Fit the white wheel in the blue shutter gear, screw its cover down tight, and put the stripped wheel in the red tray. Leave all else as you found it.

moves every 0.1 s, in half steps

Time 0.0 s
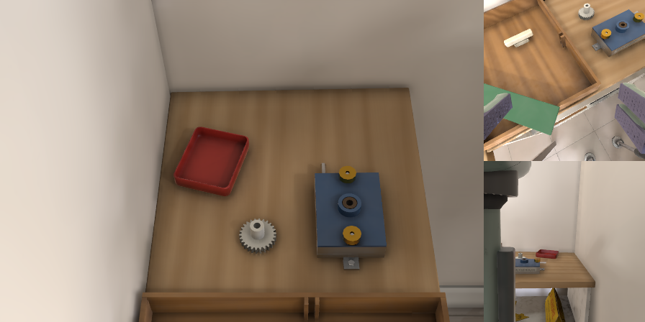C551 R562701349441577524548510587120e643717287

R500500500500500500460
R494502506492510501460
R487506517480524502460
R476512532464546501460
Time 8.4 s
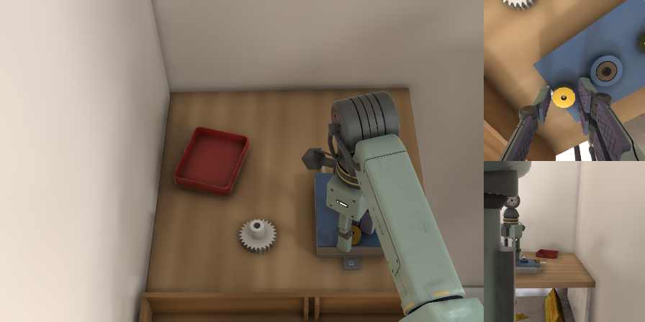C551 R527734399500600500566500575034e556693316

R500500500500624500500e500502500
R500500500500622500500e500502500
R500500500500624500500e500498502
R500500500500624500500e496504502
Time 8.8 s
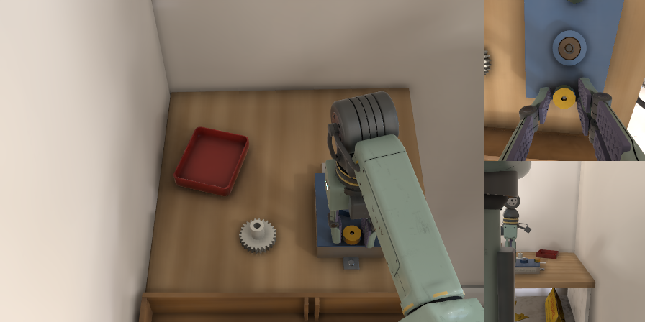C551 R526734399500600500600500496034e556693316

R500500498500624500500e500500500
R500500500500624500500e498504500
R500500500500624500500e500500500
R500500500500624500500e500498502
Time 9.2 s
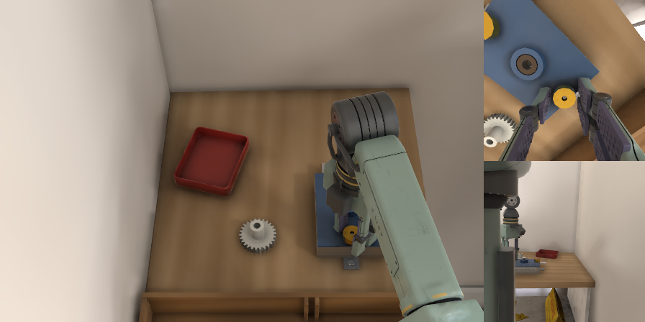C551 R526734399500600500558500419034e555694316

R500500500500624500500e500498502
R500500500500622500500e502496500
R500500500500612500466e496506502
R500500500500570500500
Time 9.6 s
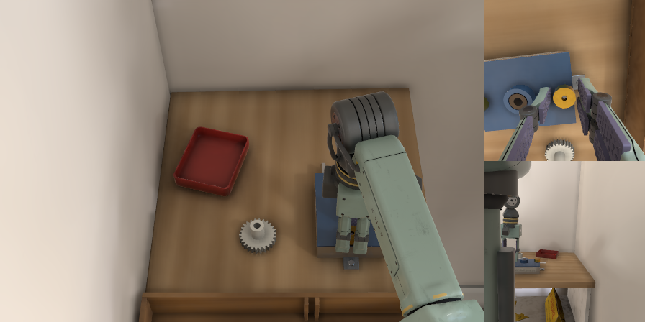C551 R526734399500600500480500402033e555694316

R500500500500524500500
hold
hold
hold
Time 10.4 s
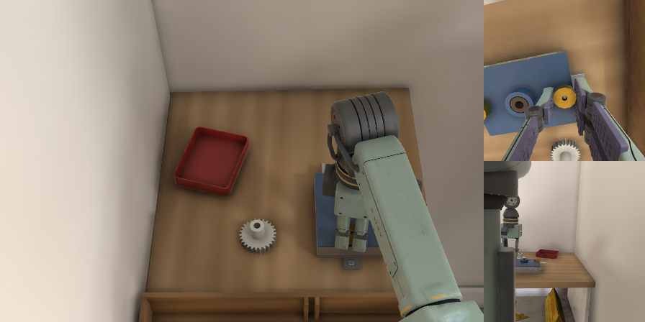C551 R526734399500600500479500402025e555694316

R500500500500402500500
R500500500500380500500
R500500500500378500500
R500500500500376500500e516470501
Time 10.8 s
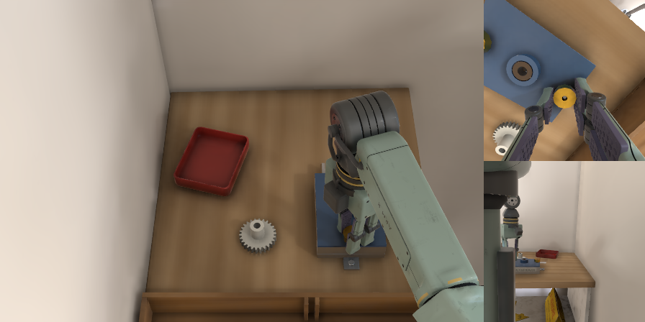C551 R526734399500600500564500423025e560685316

R500500500500376500500e500498500
R500500500500378500500e494510500
R502500500500378500500e502498500
R502500500500376500500e500500500
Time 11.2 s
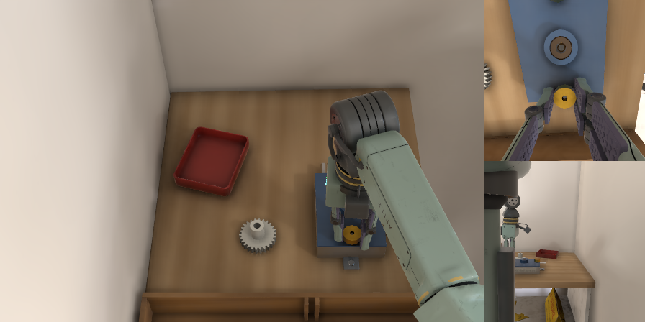C551 R526734399500600500600500491025e560684316

R502500500500378500500e498502500
R502500500500376500500e500500500
R502500500500376500500e498504500
R502500500500374500500e502496500
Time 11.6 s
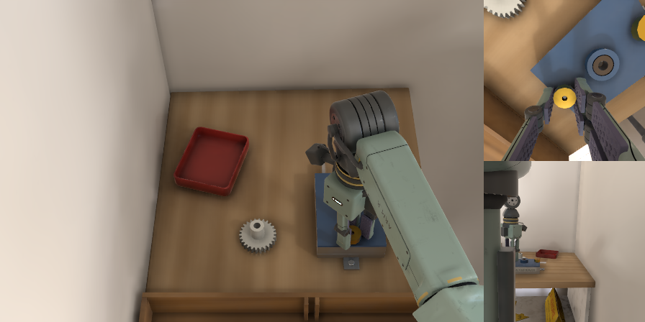C551 R526734399500600500561500579025e560685316

R502500500500378500500e502496500
R502500500500378500500e498504500
R502500502500378500500e498504500
R502500502500376500500e500500500
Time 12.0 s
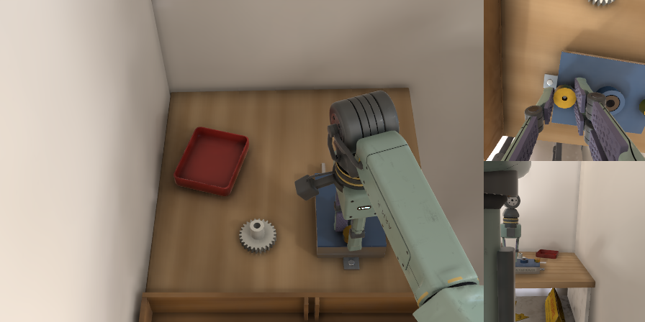C551 R526734399500600500477500597025e560684316

R502500502500376500500e500500500
R502500502500376500500e502498500
R500500502500378500500e500500500
R500500502500374500500
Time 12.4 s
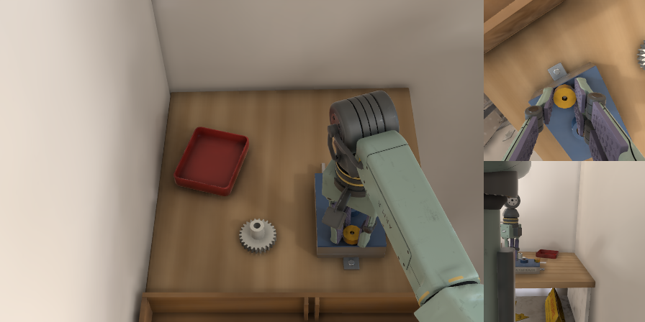C551 R526734399500600500409500542025e560684316

R500500502500388500500e514472503
R500500502500430500500e504490502
hold
hold
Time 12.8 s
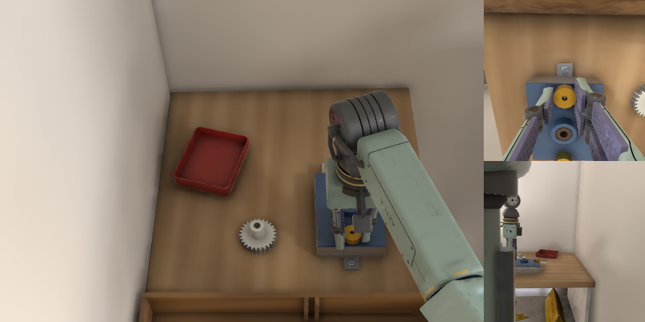C551 R526734399500600500400500501025e562681317

R500500502500500500510
R500500502500500500509
hold
hold
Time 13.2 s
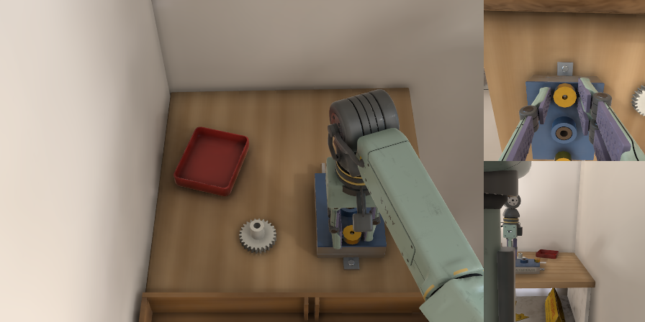C551 R527734400500600500400500500034e562681317

R500500498500502500500
R500500498500532500500
R500500500500580500500
R500500500500612500500
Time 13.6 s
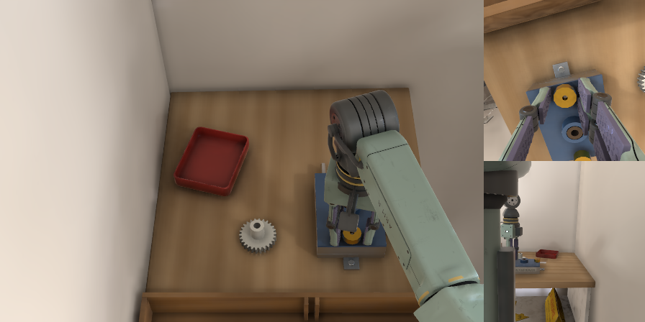C551 R527734399500600500403500526034e560684316

R500500500500624500500e468560501
R500500500500622500500e476548500
R500500500500624500500e488524501
R500500500500624500500e502496500
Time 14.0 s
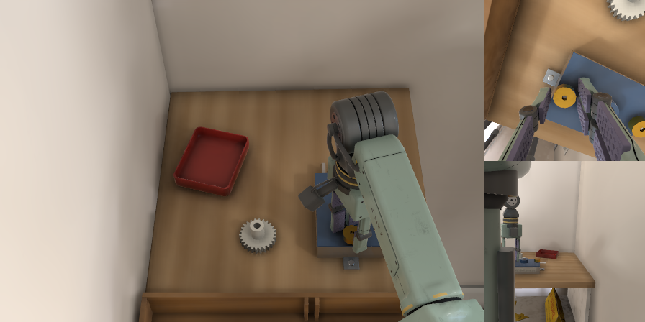C551 R526734399500600500471500596034e556693316

R500500500500624500500e500500500
R500500500500624500500e500500500
R500502500500624500500e500500500
R500500500500622500500e500500500
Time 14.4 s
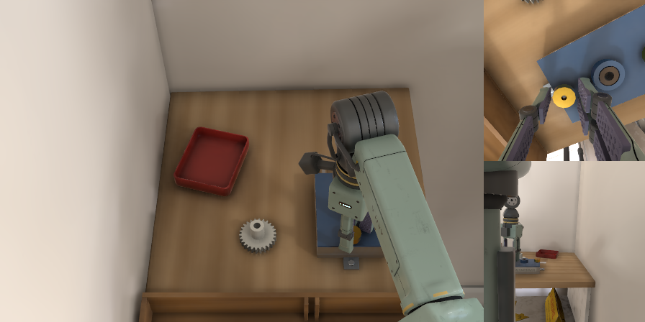C551 R527734399500600500557500582034e556693316

R500500500500624500500e502496500
R500500500500622500500e498504500
R500500500500624500500e500500500
R500500500500626500500e498504500
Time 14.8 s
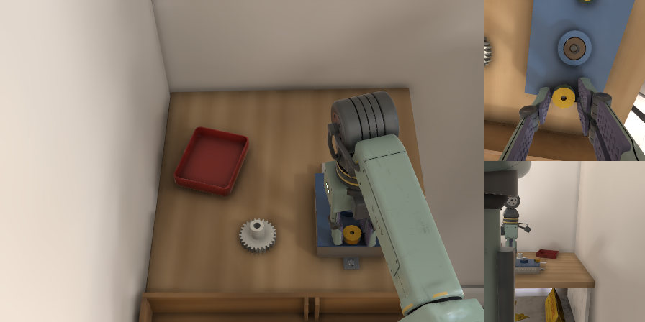C551 R526734399500600500600500506034e556693316

R500500500500622500500e500502500
R500500502500620500500e504492500
R500500500500624500500e500500500
R500500500500622500500e500500500
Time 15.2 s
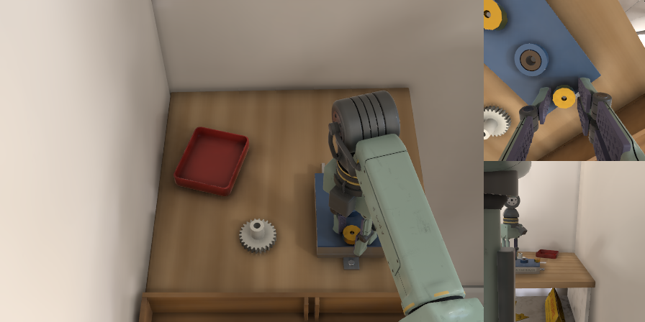C551 R527734399500600500567500426034e556693316

R500502500500626498500e500500500
R500500500500622500500e498504500
R500500500500624500466e500498500
R500500500500592500500e504492500
